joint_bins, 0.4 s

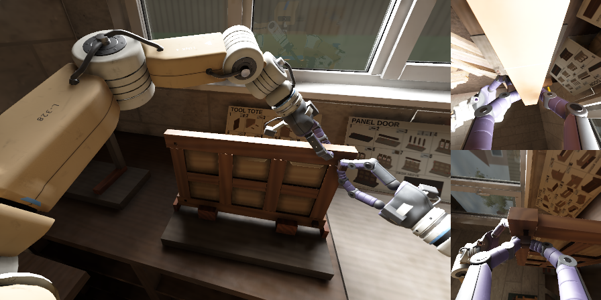R joints 65 42 -80 104 5 -1 -114, 521 -38 325, 54 84 3, 6 0 -100, 9, tips 0 -14 145, 0 12 144. L joints 114 17 -104 72 -40 27 -2, 542 6 350, 26 -66 -70, 96 26 11, 20, tips 0 24 147, 0 -12 144. Torso joints 541. Base. Head 29 34. Camera 97 42 608, 72 39 -57, 48 -88 0

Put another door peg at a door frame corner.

128 130 128 130 128 129 128 27 128 102 141 128 162 151 128 128 128 128 128 128 128 9 128 128 127 128 128 128 128 128 128 128 128 128
